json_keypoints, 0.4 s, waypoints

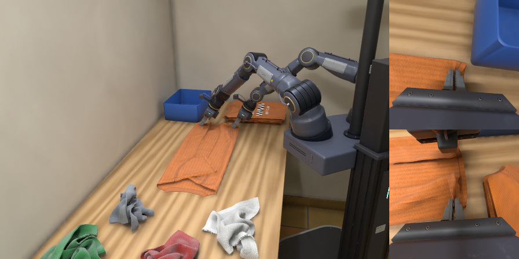R 585 240 20, 33 44 -84, 81 -59 0, 4. L 694 389 20, 33 44 -84, 81 -59 0, 4. Base. Camera -1003 1009 809, 86 -29 -41, -34 -94 -5
{"right": {"points": [546.1, 187.0, 119.9, 575.7, 247.1, 19.7, 594.8, 233.2, 19.8]}, "left": {"points": [654.5, 336.1, 120.0, 703.5, 382.0, 19.8, 684.0, 396.4, 19.7]}, "base": [0.0, 0.0, 0.000]}

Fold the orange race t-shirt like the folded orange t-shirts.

{"right": {"points": [542.3, 189.1, 117.4, 570.5, 249.5, 16.8, 591.3, 234.4, 16.9]}, "left": {"points": [650.9, 339.0, 117.8, 699.8, 384.7, 17.4, 679.1, 399.8, 17.5]}}
